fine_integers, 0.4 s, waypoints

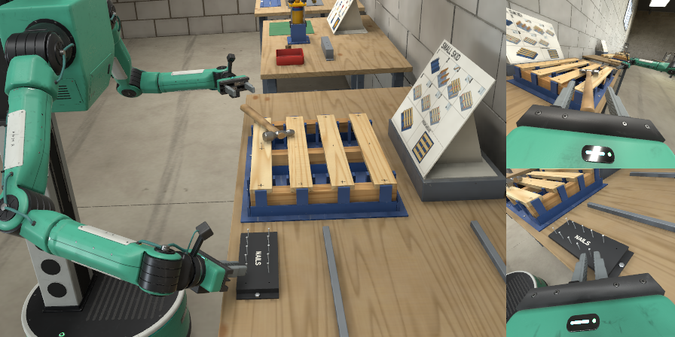R 548 -593 44, 62 63 -47, 71 -70 0, 14. L 534 279 150, 40 -91 3, -91 -40 0, 60. Base. Camera 647 -1528 749, -5 89 -45, 100 2 -6
54839,-59315,4408,-22118,-9282,-13295,1381,53389,27902,15032,14837,-9676,15251,5992,0,0,0

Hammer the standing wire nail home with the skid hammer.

54854,-59356,4382,-22105,-9272,-13305,1442,54457,24925,12032,14852,-9652,15221,5992,-6,-1,-1
